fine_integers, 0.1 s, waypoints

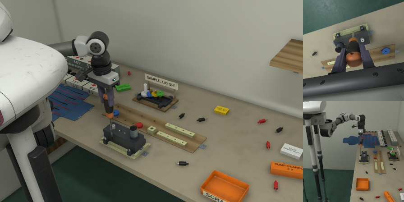R 585 5 221, 0 -1 -100, 19 98 -1, 31. Camera -229 -677 892, 72 44 -55, 49 -87 -6
58455,530,22144,-3067,-31245,186,3091

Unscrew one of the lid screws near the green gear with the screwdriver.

57847,-2071,22134,-16532,-26690,214,2175
